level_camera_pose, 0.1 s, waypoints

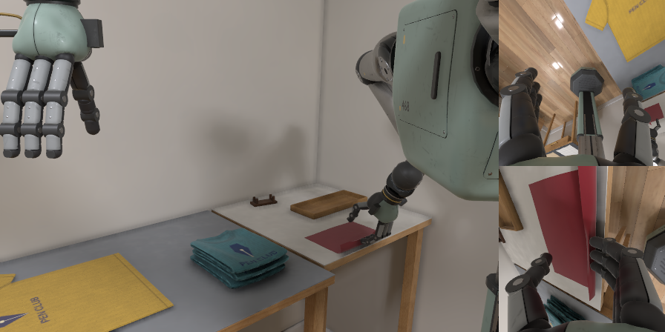R 347 484 1126, -31 86 40, 54 51 -67, 60, tips 0 -57 145, 23 21 146, 0 21 146, -23 21 147. L -225 81 493, 0 100 0, 5 0 100, 126, tips 0 76 145, 23 -74 147, 0 -74 147, -23 -74 147. Base. Camera 521, 0 24 97, 100 0 0
R587621531469586540554551433060t500500500i500500500m500500500r500500500 L444520373500600500505500600126t500500500i500500500m500500500r500500500 B500500500

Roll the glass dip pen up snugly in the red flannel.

R587620532467585542553553434061t500501500i500501500
